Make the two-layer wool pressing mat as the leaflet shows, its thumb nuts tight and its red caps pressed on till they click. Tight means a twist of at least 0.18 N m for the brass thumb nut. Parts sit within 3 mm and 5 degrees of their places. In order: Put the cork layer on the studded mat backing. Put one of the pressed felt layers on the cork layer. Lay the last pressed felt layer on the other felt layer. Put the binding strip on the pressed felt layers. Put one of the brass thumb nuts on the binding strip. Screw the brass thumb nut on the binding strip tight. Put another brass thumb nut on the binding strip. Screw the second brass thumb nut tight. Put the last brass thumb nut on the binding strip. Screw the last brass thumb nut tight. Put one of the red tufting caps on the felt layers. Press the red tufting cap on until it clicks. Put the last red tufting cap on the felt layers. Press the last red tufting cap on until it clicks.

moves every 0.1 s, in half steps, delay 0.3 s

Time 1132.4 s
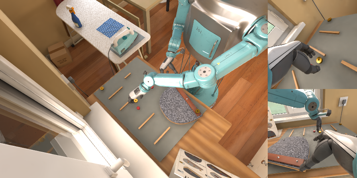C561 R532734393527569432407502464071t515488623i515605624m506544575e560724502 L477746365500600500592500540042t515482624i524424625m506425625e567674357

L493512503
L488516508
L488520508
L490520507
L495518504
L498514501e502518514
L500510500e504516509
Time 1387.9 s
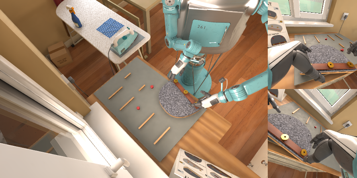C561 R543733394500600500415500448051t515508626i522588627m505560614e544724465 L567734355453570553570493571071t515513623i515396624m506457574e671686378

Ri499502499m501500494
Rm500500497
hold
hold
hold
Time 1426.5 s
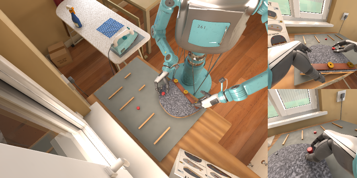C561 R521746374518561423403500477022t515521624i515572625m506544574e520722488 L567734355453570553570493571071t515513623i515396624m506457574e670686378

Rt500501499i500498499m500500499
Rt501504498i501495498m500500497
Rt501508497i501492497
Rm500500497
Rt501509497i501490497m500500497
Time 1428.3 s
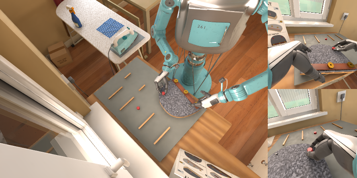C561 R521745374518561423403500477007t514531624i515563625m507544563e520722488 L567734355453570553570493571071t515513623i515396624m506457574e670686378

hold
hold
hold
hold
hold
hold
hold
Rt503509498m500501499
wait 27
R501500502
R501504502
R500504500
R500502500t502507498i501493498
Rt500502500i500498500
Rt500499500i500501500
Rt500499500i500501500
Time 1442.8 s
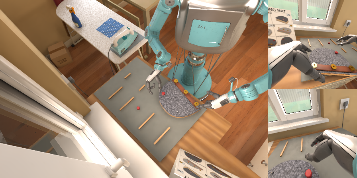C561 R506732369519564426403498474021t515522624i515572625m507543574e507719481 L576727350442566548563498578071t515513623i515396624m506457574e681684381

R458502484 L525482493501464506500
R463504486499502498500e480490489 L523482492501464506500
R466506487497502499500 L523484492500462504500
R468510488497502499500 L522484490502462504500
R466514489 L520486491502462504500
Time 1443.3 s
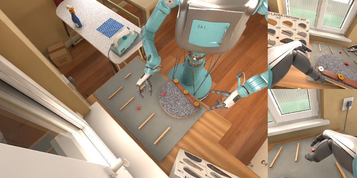C561 R492732364519565426404499473021t515522624i515572625m507543574e500715477 L585721346426562527536501593071t515513623i515396624m506457574e693682387

R466522489497502499500 L518486492502464504500
R469528490 L517488494500464504500e493534529
R474532490497502499500 L517488494499464503500
R476536491 L514488496501468502500
R484540494499502498500 L509492496501476502500
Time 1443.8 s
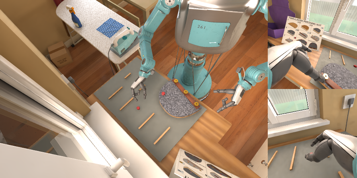C561 R483735360519563425403499475021t515522624i515572625m507543574e497714475 L590717342419559502503500600071t515513623i515396624m506457574e695694398

R489540496 L505496498500484500500
R495532498 L504498498500492500500
R497522499
R500512500 L500500500
hold
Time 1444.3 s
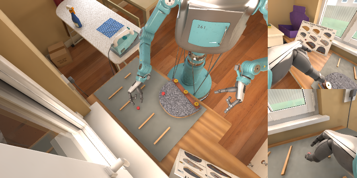C561 R478745358519562424403500476021t515522624i515572625m507543574e499715474 L594714340420557482478500598071t515513623i515396624m506457574e692700403

hold
hold
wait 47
R502504495
R502510490
R504518485e506502484
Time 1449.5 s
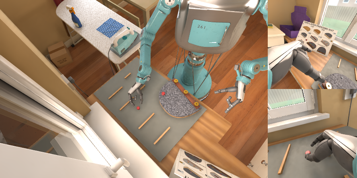C561 R478748358519562424403500476021t515522624i515572625m507543574e501715473 L594714340420557481477500597071t515513623i515396624m506457574e692700403

R504522485e509504481
R503522488e510504484
R502518490e510504489
R500514496e506502495
R500510500e504502498
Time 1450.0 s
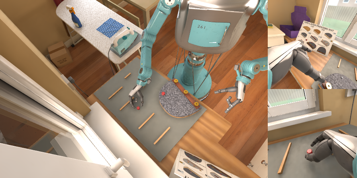C561 R478751355519562424403500476021t515522624i515572625m507543574e502716470 L594714340420557481477500597071t515513623i515396624m506457574e692700403

Re502502499
hold
hold
Rt500502500i500498500
Rt500508500i500492500
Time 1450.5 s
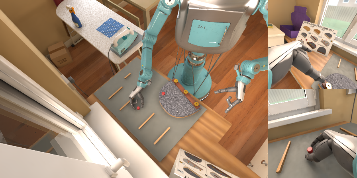C561 R479754354519562424403500476021t515522624i515572625m507543574e504717469 L594714340420557481477500597071t515513623i515396624m506457574e692701403

Rt500512500i501488500
Rt500511500i501488500
Rt500502499i500497499
Rt501513495i502487494m500500498
Rt502525490i504476489m500500497
Rt503530487i505472487m500500497
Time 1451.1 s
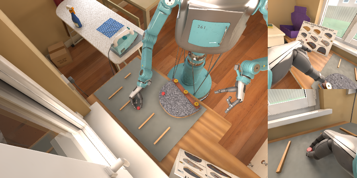C561 R479754354519562424403500476008t515530625i515563626m507544574e504717469 L594714340420557481477500597071t515513623i515396624m506457574e692701403

Rm500500497
Rm500500497
Ri504472487m500500497
R500494500i504471487m500500497
R500488500
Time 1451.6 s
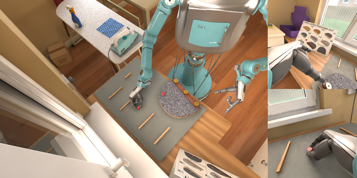C561 R479754354519562424403500476006t515532623i517562625m507544570e504717469 L594714340420557481477500597071t515513623i515396624m506457574e692701403

R500484500t505528488m500500497
R502480499
R508468499
R520454495502500499500m500501498
R542444492504500498500e497496493
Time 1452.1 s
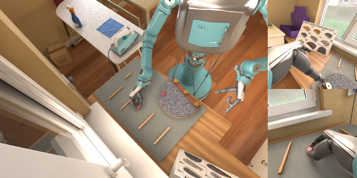C561 R479751354519562424403500476006t515532623i516562625m507544565e503717469 L594714340420557481477500597071t515513623i515396624m506457574e692701403

R564440487505500496500e505500482
R582452483505498496500e523508474
R594466480505498498500e538514468
R603482480e551516466
R605492479502500499500e560516467
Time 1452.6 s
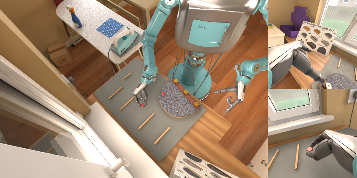C561 R489739352520563425403503476006t516532623i516562625m507545563e503716468 L594714340420557481477500597071t515513623i515396624m506457574e692700403

R607498478e560514468
R608500478498500501500e542504466
R607504480496500502500e520494462
R602508483495500502500e512490459
R587512485495500502500e525496467
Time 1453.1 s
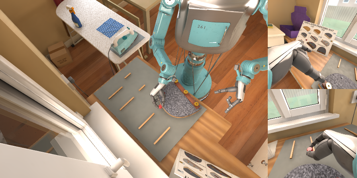C561 R516735347521565427403504476006t516532624i516562625m507545563e516720459 L594714340420557481477500597071t515513623i515396624m506457574e692701403

R567518488495500502500e535502480
R541518493496500502500e529502491
R518516496e514502498
R506510499e504500500
hold
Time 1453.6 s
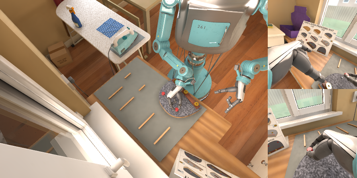C561 R539738343519562424403500476006t516532624i516562625m507545563e523719451 L594714340420557481477500597071t515513623i515396624m506457574e692701403

hold
hold
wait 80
R498504501
R498508501
R498512501
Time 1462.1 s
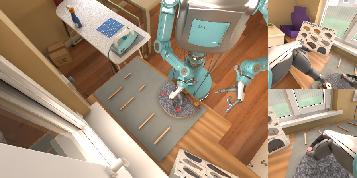C561 R540740342519562424403500476006t516532624i516562625m507545563e525719450 L594714340420557481477500597071t515513623i515396624m506457574e692700403

R500512500
R500510500
R500506500
R499506498
hold
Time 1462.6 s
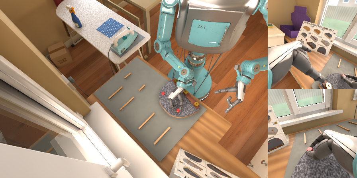C561 R540742342519562424403500476006t516532624i516562625m507545563e525719451 L594714340420557481477500597071t515513623i515396624m506457574e692700403

R502504499
R503504501
R501504502
R499504503
R498506501
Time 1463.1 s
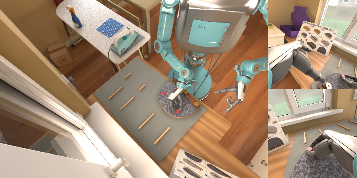C561 R540744342519562424403500476006t516532624i516562625m507545563e525719451 L594714340420557481477500597071t515513623i515396624m506457574e692700403

R500506500
R500506500
R500508500
hold
hold
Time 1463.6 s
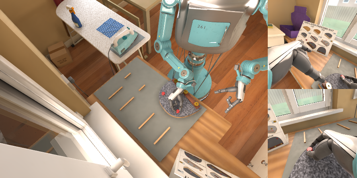C561 R540745342519562423403500476006t516532624i516562625m507545563e525720451 L594714340420557481477500597071t515513623i515396624m506457574e692700403

hold
hold
hold
hold
hold
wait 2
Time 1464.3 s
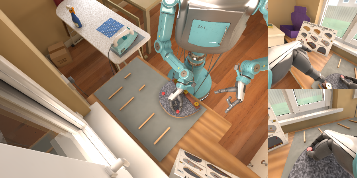C561 R540746342519562424403500476006t516532624i516562625m507545563e526720451 L594714340420557481477500597071t515513623i515396624m506457574e692700403

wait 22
Rt501516495i502483494
Rt500502500i500498500
Rt500499500i500501500
Rt500499500i501501500
Rt500499499i500501499
Rt500498500i500502500
Rt500494500i500506500m500499504
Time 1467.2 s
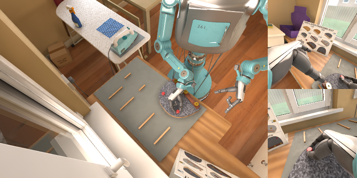C561 R540746342519562424403500476009t516530624i515564626m507545563e526720451 L594714340420557481477500597071t515513623i515396624m506457574e692700403

Rm500499506
Rt499496500i499503500m500500506
Rm499500506
R500498500m499500505
R500494500m500500502
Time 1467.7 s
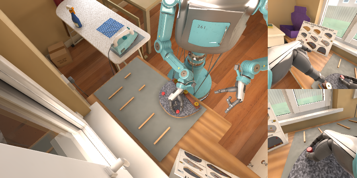C561 R540746342519562424403500476017t516525624i516569625m507544566e526720451 L594714340420557481477500597071t515513623i515396624m506457574e692700403

R500488500m500500502
R500482500m500500502
R500480500t500503500i500495500
R499482498
R497488499t500503501i500495500
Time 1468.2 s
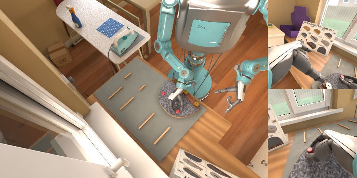C561 R540744342519562424403500476018t515524624i515570625m506544573e525720451 L594714340420557481477500597071t515513623i515396624m506457574e692700403

R497494499t500503501i500495500
R500500500t500503500i501495500
R502508499t500505500i501495500
R502512499t500505500i501495500
R500514500t500504500i500495500e495500498
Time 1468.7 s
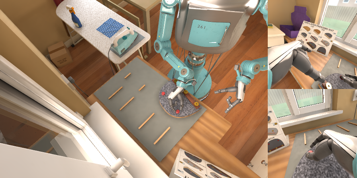C561 R539741342519562424403500476012t515527625i515565625m506543574e525719451 L594714340420557481477500597071t515513623i515396624m506457574e692700403

R500512500t500505500i500495500
R498512501t499505500i500495500
R500512500t500501500i501494500
R500514500t500503499i501497499
R500516500t500508498i501493497m500500499
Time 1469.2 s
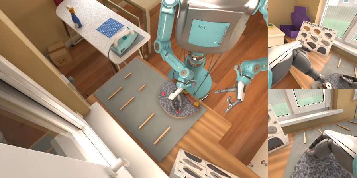C561 R540743342519562423403500476002t516533625i516557626m506544574e525719451 L594714340420557481477500597071t515513623i515396624m506457574e692701403

Rt499508498i501494497m500500497
R501508502i501494497
R501502502t499509497i501494497m500500497
R503494501t498508497i501493496m500500497
R503480501t498510497i501492496m500500497
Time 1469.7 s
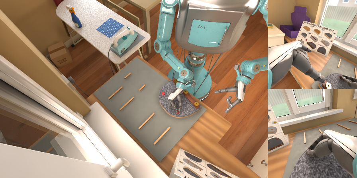C561 R539744342519561423403500476000t517535625i517553626m506544573e525720451 L594714341420557481477500597071t515513623i515396624m506457574e692701403

R503464501
R500452500t500511496i501491496m500500497
R499448498i501490496m500500497e493494490
R500454500t499498501i499502501m500500506e492494488
R500468500t499501501i500500501m500500508e494496492
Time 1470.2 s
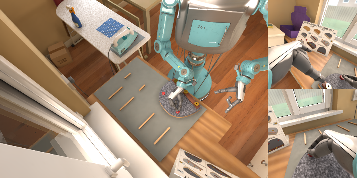C561 R540740342519562424403500476000t516540624i517550624m506544568e525719451 L594714340420557481477500597071t515513623i515396624m506457574e692701403

R500484500t499502501
Rt500504500
Rt501505498i501494498
Rt501506498i501493498m500500497
Rt501505498i501495498
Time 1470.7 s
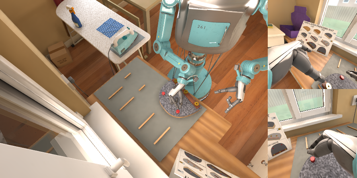C561 R540730342519562424403500476000t515539625i516552626m506544574e524718448 L594714340420557481477500597071t515513623i515396624m506457574e692701403

Rt500505499m500500497
Rt500505499m500500497
Rt500504499i500501500m500500499
Rt500503499i500502501m500500502
Rm500500503
Rt500504499i500500499m500500503
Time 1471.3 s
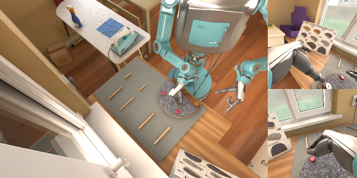C561 R540730342519562424403500476000t515539625i517549625m506544570e524718448 L594714340420557481477500597071t515513623i515396624m506457574e692701403

Rt500507498i500496498m500500499
Rm500500498
Rt500503499i500501500m500500499
Rm500500501
Rt500502499i500502500m500500502
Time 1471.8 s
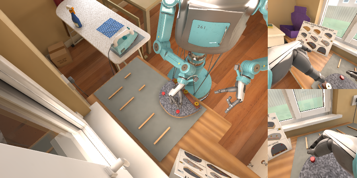C561 R540730342519562424403500476000t514539625i517550625m506544572e524718448 L594714340420557481477500597071t515513623i515396624m506457574e692701403

Rt501503499m500500502
hold
Rt500504499i500501500
Rt500504499
hold
hold
Ri500502500
hold
hold
hold
hold
Rt500503499
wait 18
Ri500502500
hold
hold
hold
hold
hold
hold
hold
hold
hold
hold
R500506500t500502499i500503501
R500510500t500496500i499509502
R503516501t500486500i498519502
R503520501t500482500i497525501m500500501
R503522501i498518499
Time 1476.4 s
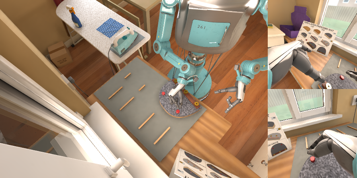C561 R540731342519562424403500476000t514538624i518551626m506544573e524718448 L594714340420557481477500597071t515513623i515396624m506457574e692701403

R501522502
R503520501i500502498
R503516501t501500500
R503514501
R501514502
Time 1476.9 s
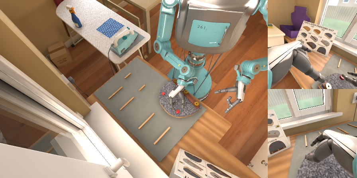C561 R540736343519562424403500476023t514521624i515573626m506544574e524719450 L594714340420557481477500597071t515513623i515396624m506457574e692701403

R500518500
R500524500
R500526500i500499500
R500522500
R500518500e496498500
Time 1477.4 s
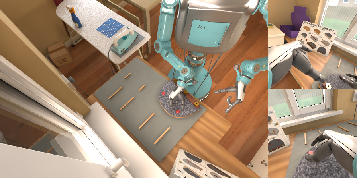C561 R540741343519562423403500476023t515521624i515573625m506544574e525720451 L594714340420557481477500597071t515513623i515396624m506457574e692701403

R500514500
Rt500501500
hold
hold
Rt500505500i500495500
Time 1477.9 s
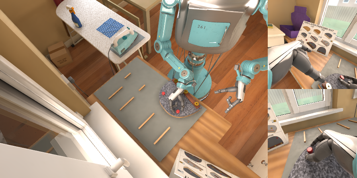C561 R540746343519562423403500476022t515521624i515573625m506544574e525720451 L594714340420557481477500597071t515513623i515396624m506457574e692700403

Rt500511500i500490500
Rt500512500i500489500
Ri500491500
Rt500501499i500497499m500500499
Rt500505497i501493497m500500497
Rt501508497i502491496
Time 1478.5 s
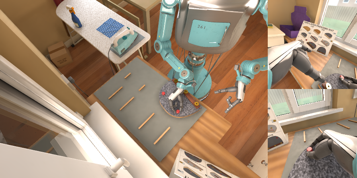C561 R540746343519562424403500476008t515531625i515565626m506544574e525720451 L594714340420557481477500597071t515513623i515396624m506457574e692701403

Rm500500497
Rt501509498i502490498m500500497
Ri501490498m500500497
Rm500500497
Rm500500497
hold
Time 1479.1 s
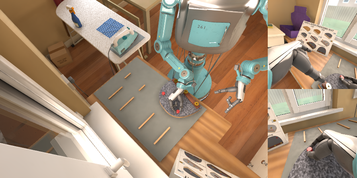C561 R540746343519562424403500476007t515532624i516564625m506544570e525720451 L594714340420557481477500597071t515513623i515396624m506457574e692701403

R501496502m500500497
R501494502
R500492500m500500497
hold
R500494500
hold
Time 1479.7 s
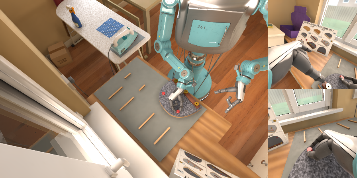C561 R540745343519562424403500476007t515532624i515563625m507544565e525720451 L594714340420557481477500597071t515513623i515396624m506457574e692701403

hold
hold
hold
hold
hold
hold
hold
hold
hold
hold
hold
hold
hold
hold
hold
hold
hold
hold
hold
Rt503509497m500501500
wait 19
R500502500
R500504500
R501504502
R501502502t502507499i501493498
